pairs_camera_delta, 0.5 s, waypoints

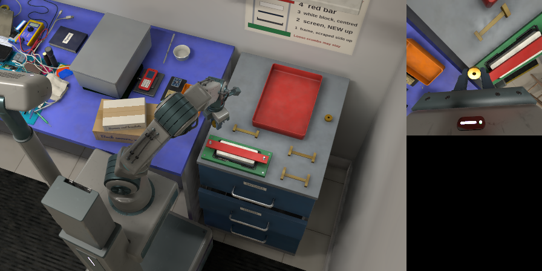R 47 -47 1882, 4 49 87, 56 71 -43, 28. Base. Camera 1689, -4 -51 -86

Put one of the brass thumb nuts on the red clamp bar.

position x=-20 y=+55 z=-21 rotation rx=-0.5 ry=-0.6 rz=-1.1 grip=-28 | base forward=+0 left=+0 turn_left=+0.0
